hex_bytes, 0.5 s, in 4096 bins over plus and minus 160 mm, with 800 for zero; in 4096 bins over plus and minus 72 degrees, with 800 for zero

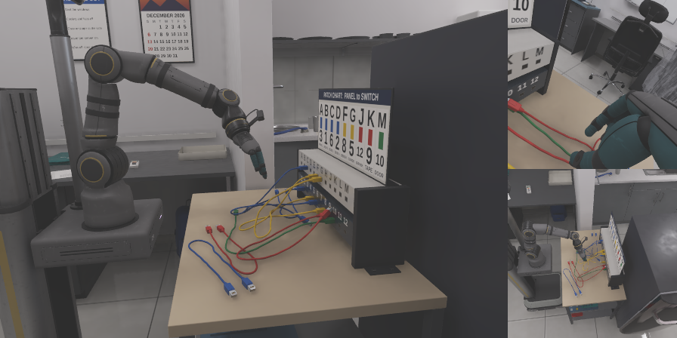R 16 209 837, 34 94 6, 17 0 -99, 13, tips 13 21 105, 13 57 105, 6 36 62. Base. Camera 394, -1 23 97, 100 3 0

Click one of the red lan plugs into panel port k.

8F79A39B28889CF71AD88800800800800800800800800800800800800
